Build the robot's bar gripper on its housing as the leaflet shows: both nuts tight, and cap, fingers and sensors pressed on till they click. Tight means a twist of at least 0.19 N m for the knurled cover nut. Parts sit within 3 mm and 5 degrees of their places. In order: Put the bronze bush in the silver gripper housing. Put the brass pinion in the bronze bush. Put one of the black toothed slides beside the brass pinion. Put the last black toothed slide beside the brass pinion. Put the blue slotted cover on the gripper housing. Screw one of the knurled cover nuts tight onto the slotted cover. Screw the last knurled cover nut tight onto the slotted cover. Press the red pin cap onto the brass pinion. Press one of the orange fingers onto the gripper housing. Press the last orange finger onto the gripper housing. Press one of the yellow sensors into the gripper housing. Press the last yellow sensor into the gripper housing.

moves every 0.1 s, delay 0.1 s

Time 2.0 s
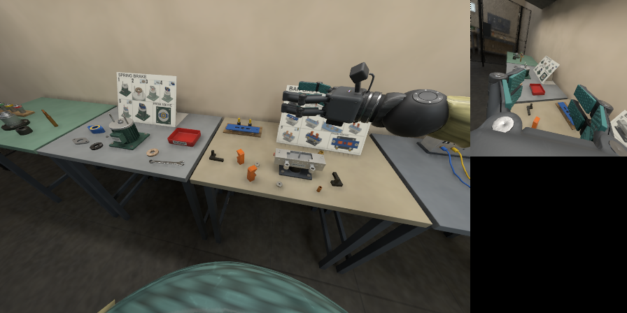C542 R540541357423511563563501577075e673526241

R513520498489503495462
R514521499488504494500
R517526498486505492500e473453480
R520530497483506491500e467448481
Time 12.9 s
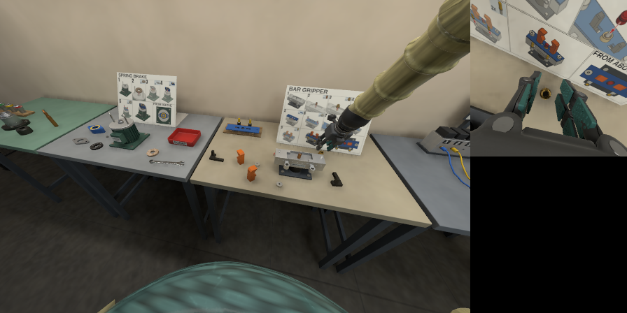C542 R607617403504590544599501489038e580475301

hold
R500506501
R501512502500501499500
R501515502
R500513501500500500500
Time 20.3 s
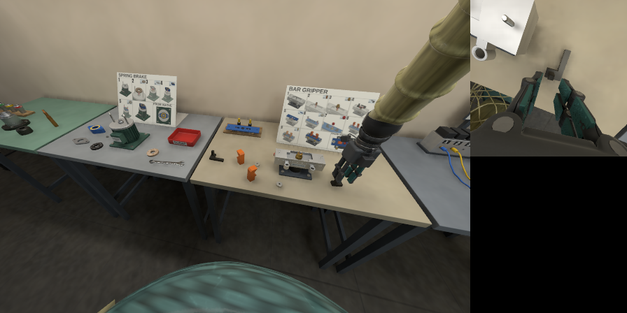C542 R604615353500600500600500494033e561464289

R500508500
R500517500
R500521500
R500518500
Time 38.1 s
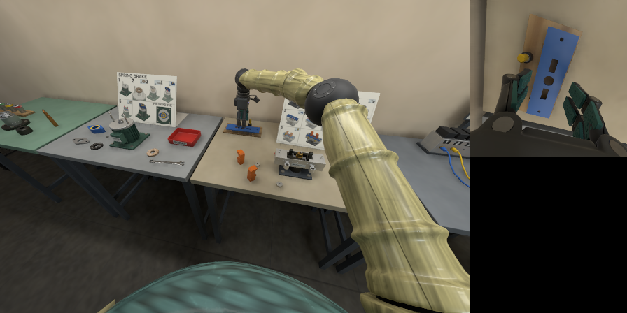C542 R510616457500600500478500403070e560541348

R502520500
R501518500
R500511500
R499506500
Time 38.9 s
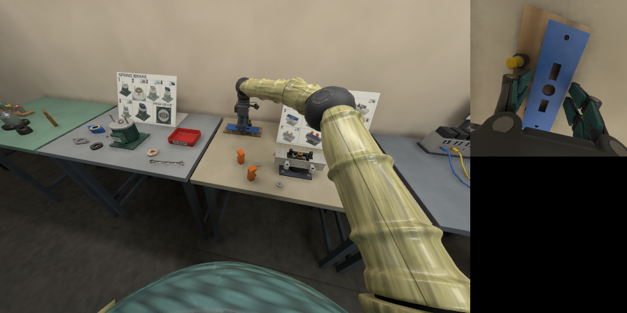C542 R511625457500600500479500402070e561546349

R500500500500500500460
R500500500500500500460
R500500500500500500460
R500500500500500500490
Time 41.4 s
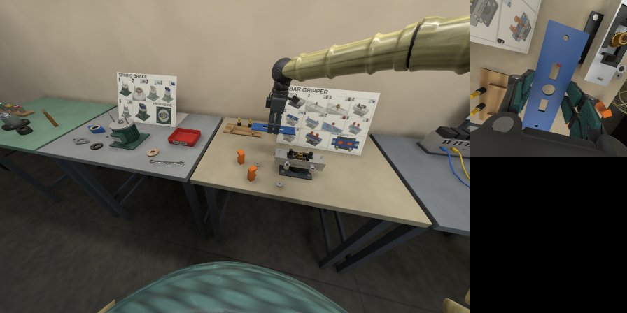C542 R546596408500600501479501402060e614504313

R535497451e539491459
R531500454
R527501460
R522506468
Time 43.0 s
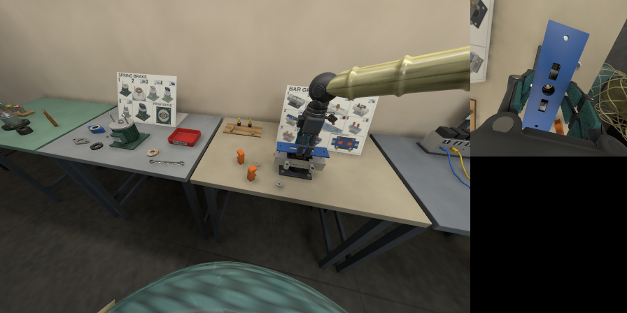C542 R568600377500600500479500402060e638501288

R500503500
R499503500
R499504500
R500505500
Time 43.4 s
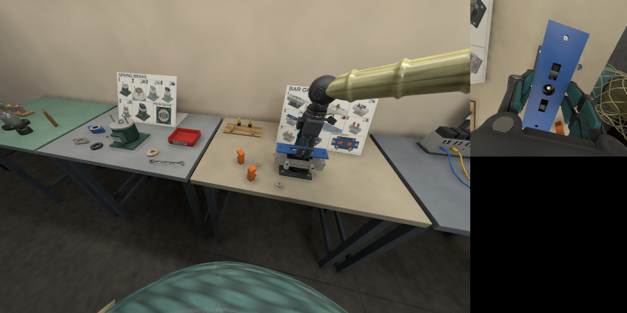C542 R568602378500600501479501402060e638501288

R500506500
R500506500
R500506500
R499506500
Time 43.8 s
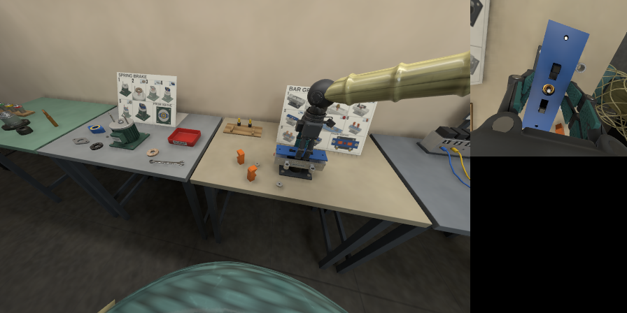C542 R568605378500600501479501402060e638502289

R499506499
R500505500
R500505500
hold
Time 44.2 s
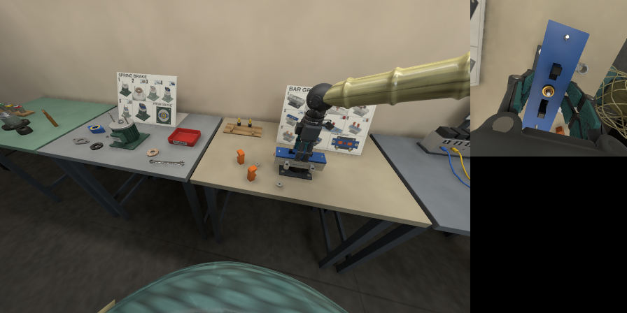C542 R568607378500600501479501402060e638503290

R499501500
hold
hold
hold
R500501500500500500510
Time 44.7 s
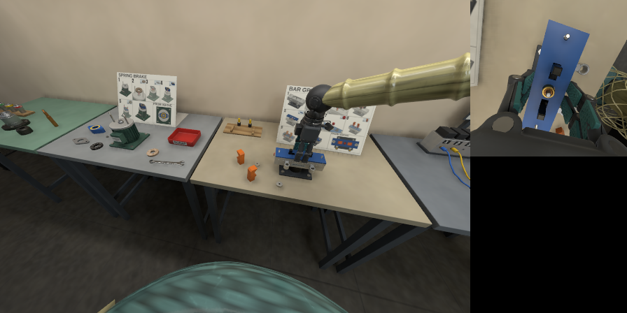C542 R568608377500600500479500402060e638503291

hold
hold
hold
R499493500500499500500
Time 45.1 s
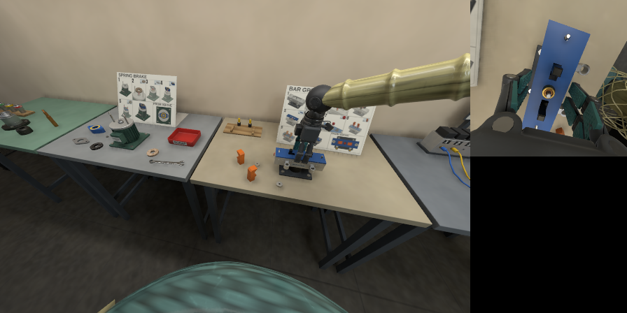C542 R568608377500600500479500402070e638503291

R499481499500498500500e502497493
R495472495500490500472e504496490
R490470489500476500500e506498490
R486475486500465500500e508502493
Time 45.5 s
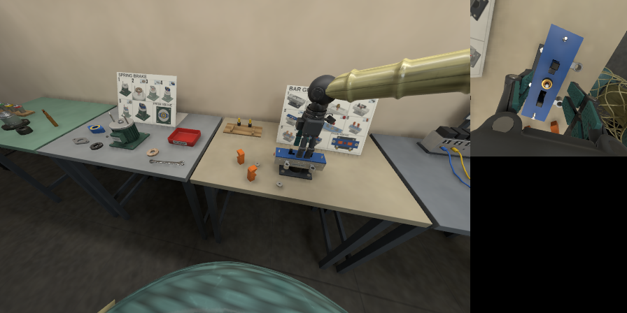C542 R567599376500600501490501400056e639502288

R484484484500461500500e508506497
R483492483499459499500e507509500
R483496483499459499500e507511502
R482499483499459500500e507511503
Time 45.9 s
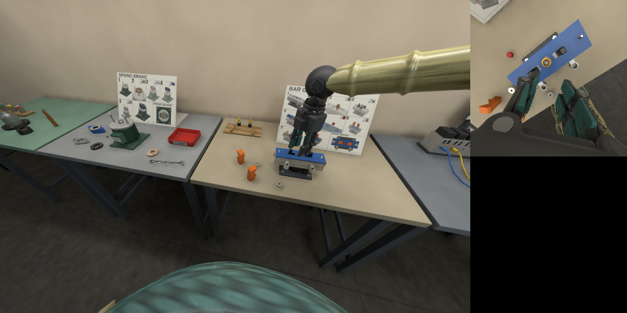C542 R560593369501600500548500412042e642503286

R483501483499458500500e506511505
R483505483499458500500e506512506
R483509484500459501500e505514507
R483518483500460500500e505517510
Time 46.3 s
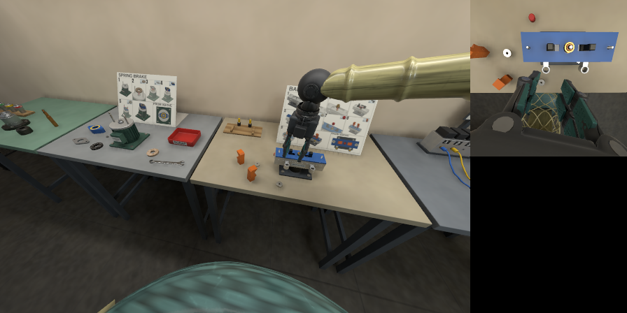C542 R553594361500600500591500458042e645508288

R484528483499460500500e504520514
R486537487499466500500e502521517
R490542491500477500500e501521517
R494539494500486501500
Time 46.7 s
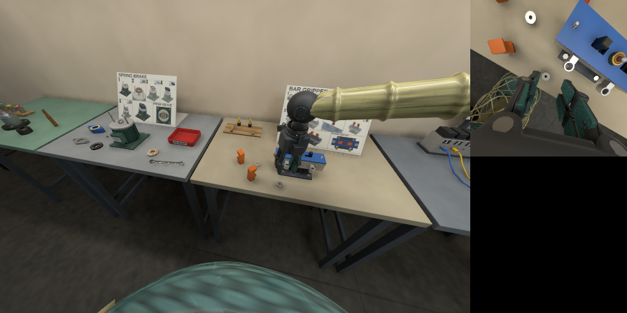C542 R546608355500600500599500511042e646516294

R498531497500493501500
R499522499
R499514499500500500500
R499506500
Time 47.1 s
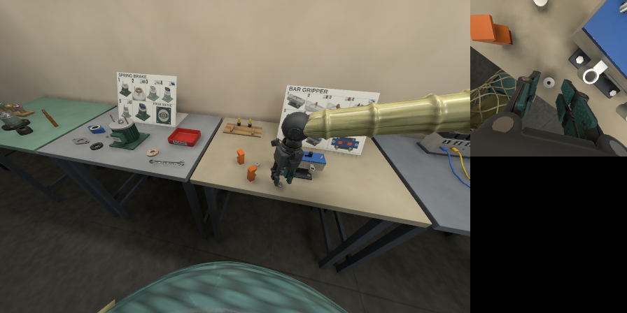C542 R545620354500600500598500520042e646522299

hold
R500500500
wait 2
R499506501
R499512502e500508506
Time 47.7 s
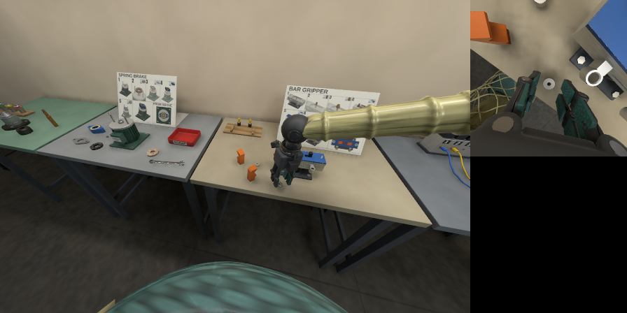C542 R545621354500600500598500520042e645523300

R500514501e500510506
R500513500
R500508500
R500504500
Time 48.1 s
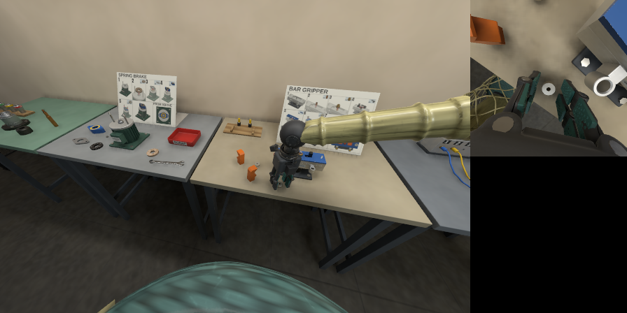C542 R545627354500600500598500520042e645526302

R500502500
hold
hold
R499500500500500500460
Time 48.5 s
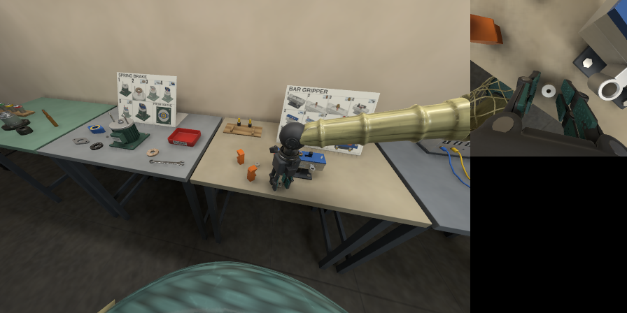C542 R545628354500600500598500520042e645527302

R500500500500500500460
R500500500500500500460
hold
hold
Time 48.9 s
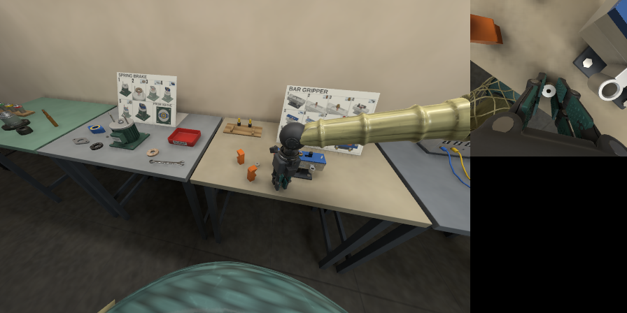C542 R545628354500600500598500520021e645527302

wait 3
R500487500
R501473500
R503459501e504485485
R507450503e506485481
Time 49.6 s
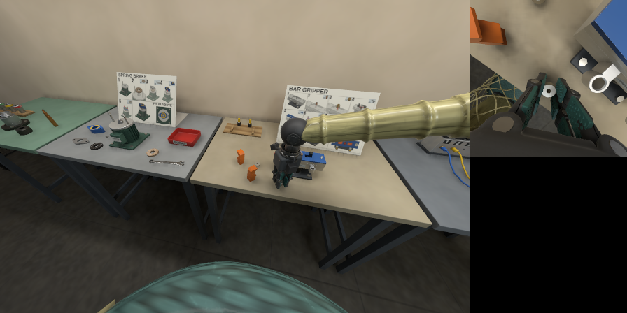C542 R545623354500600500598500520021e645524300

R516447507e508485477
R525451510e511489475
R536461515e515497475
R545473519e517504477
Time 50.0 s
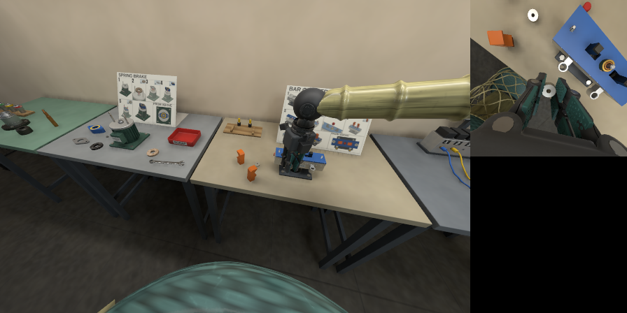C542 R552601357500600500598500520021e650518290

R551487522e518510480
R552497522e517513484
R548503520e514513487
R542506518e511512491
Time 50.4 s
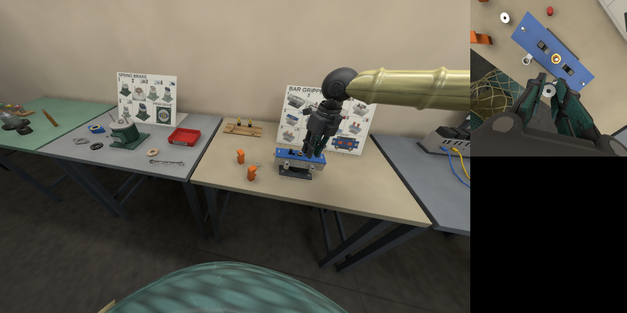C542 R573594366499600500598501520021e658522281

R532510514e508511495
R522512510e505509498
R511511505
R503507501
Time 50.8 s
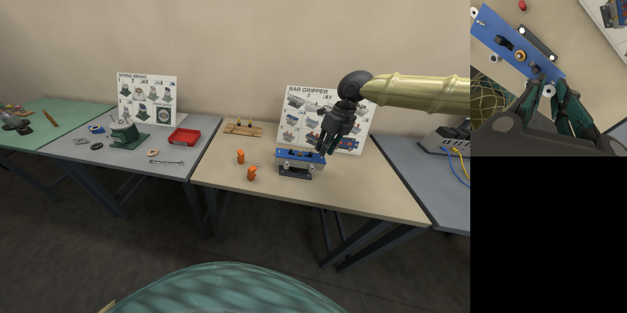C542 R588598372499600500598501520021e662527278

R500504500
hold
hold
hold
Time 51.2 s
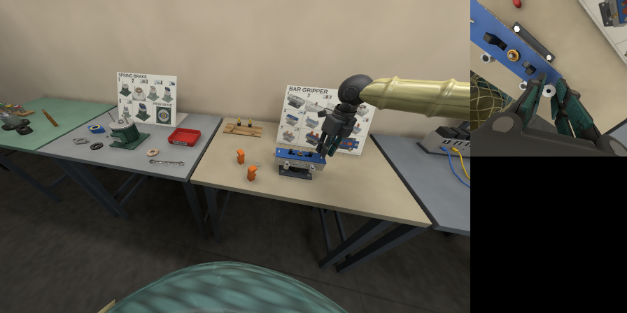C542 R589600373500600500598500520021e662527278

R499501500
R500503500
R500504500
R500504500
R499504500
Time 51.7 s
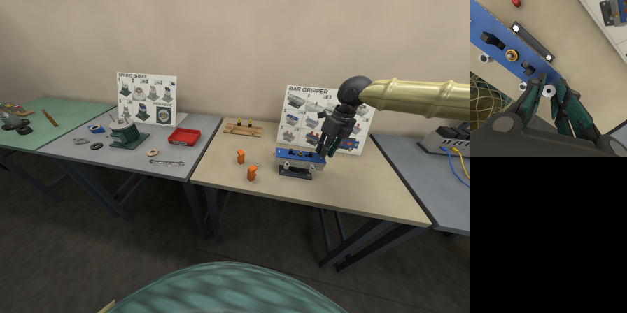C542 R589601373500600500598500520021e662528278

R499504500
R499505500
R500506500
R500505500
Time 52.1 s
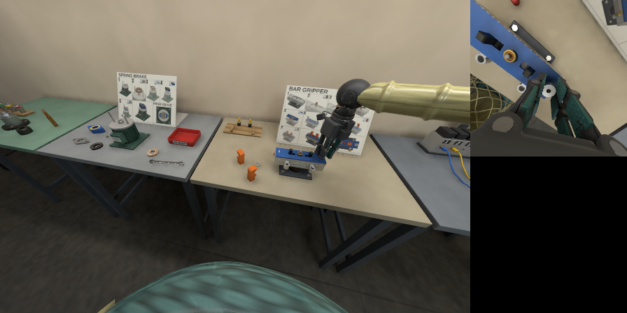C542 R589603373500600500598500520021e662528278

hold
hold
R499500500500521500500e498497501
R499500500500543500500
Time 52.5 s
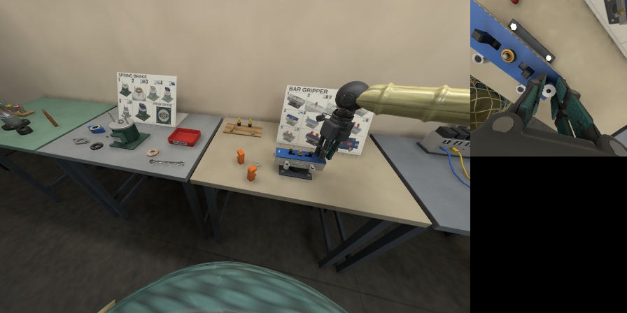C542 R589604373500600500598500520021e662529278

R499500500500551500500e495489499
R499500500500552500500
R499500500500553500500e495488499
R499500500500552500500
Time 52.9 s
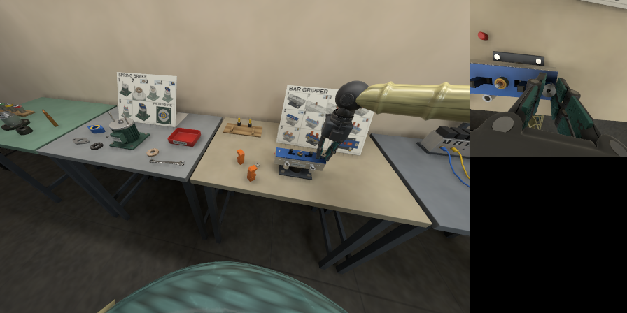C542 R589604373500600500587500451021e660524278

R499500500500552500500e493487499
R499500500500553500500
R499500500500554500500e492485499
R499500500500554500500
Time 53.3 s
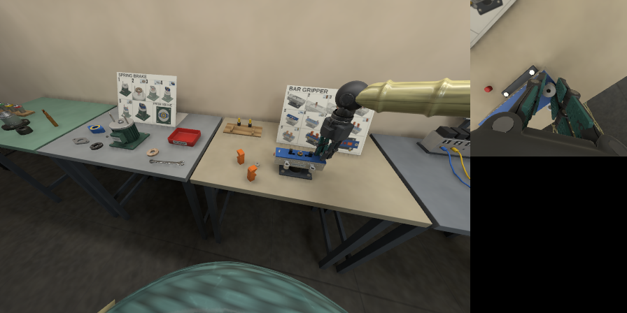C542 R589604373500600500526500404021e657518277

R499499500500553500500e491484499
R499499500500553500500
R499499500500553500500e488482499
R499499500500553500500
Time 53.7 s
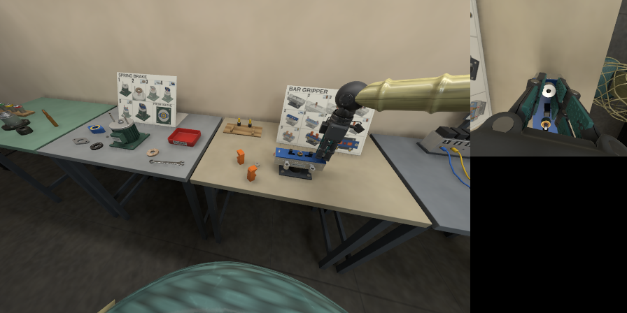C542 R589604373500600500448499414021e653511277

R499499500500553500500e486480499
R499499500500553500500
R499499500500553500500e483479500
R499499500500553500500
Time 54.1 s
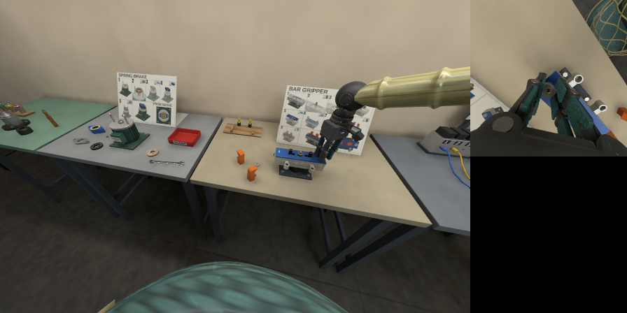C542 R589605373500600500402499478021e647502276

R499499501500553500500e478477500
R499499501500553500500
R499499500500553500500e475476501
R499499500500553500500
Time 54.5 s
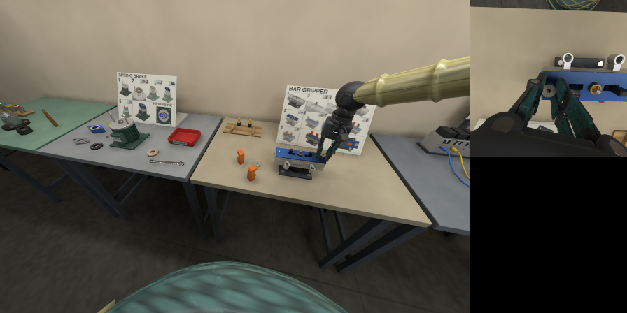C542 R589604373499600500417500555021e637491277

R499499500500553500500e469475502
R499498501500553500500
R499498501500553500500e463476503
R499498501500550500500
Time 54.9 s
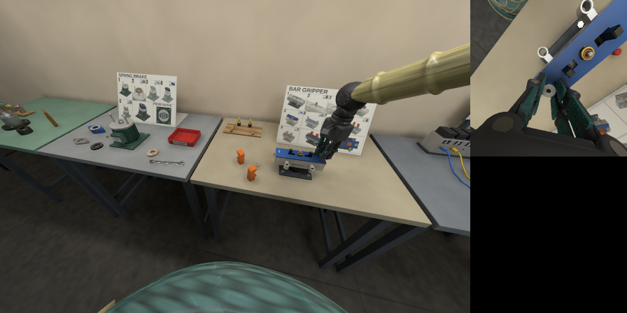C542 R589605373499600500482500598021e624481277

R499498501500532500500e476487503
R499498501500513499500
hold
hold
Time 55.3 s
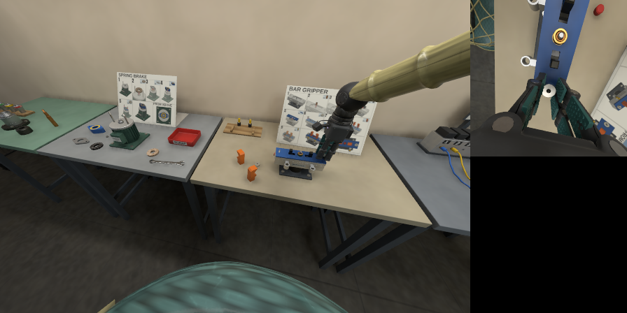C542 R589605373500600500531500595021e613475279

R499498501500499500510
R499498501500499500508
hold
hold
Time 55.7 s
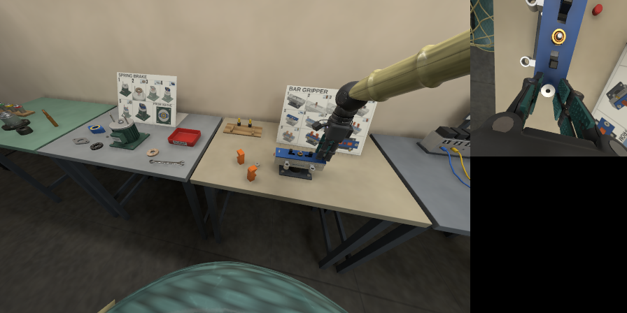C542 R589604373500600500531500595029e613475279

R500500499500497500500
R500500499500479500500e518510498
R500500500500459500500
R501501500500449500500e537524497
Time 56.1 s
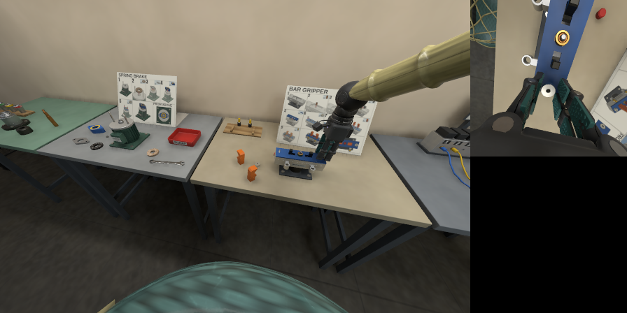C542 R589604373500600500518500598029e617476278

R500501500500447500500e538527497
R499500500500448500500
R499500500500448500500e531526499
R499500500500447500500
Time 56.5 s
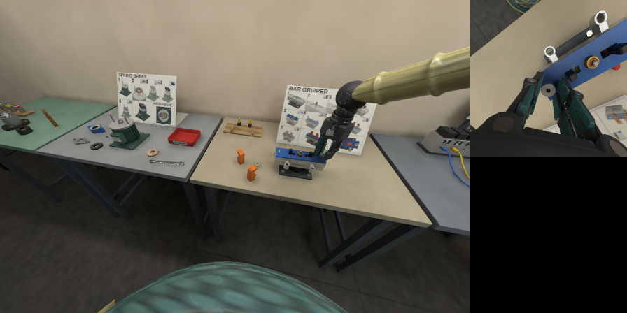C542 R589604373500600500444500583029e631486277

R500500500500447500500e527526500
R500500500500447500500
R500500500500447500500e521524500
R499500500500447500500e519524501
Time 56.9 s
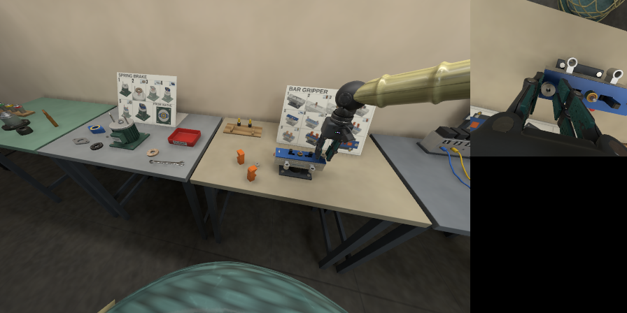C542 R589604373500600500401500516029e643498276

R499501500500447500500
R500501500500447500500e515521501
R499500500500448500500
R500500500500447500500e514520501
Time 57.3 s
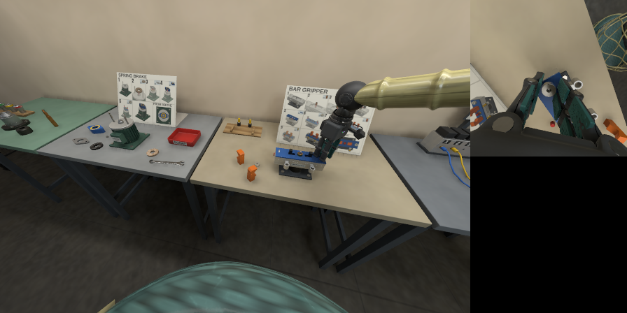C542 R589604373500600500420500440029e651507277

R500500500500447500500
R500500499500447500500e511518501
R499500500500447500500
R499500500500447500500e509517501
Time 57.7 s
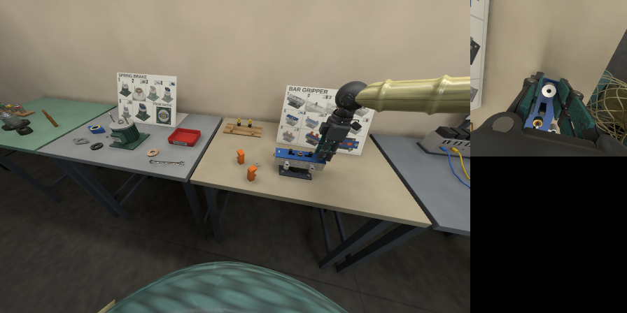C542 R589604373500600499487499401029e656515277

R499500500500447500500
R500500500500447500500e508515501
R499500500500447500500
R499500500500448500500e507515501
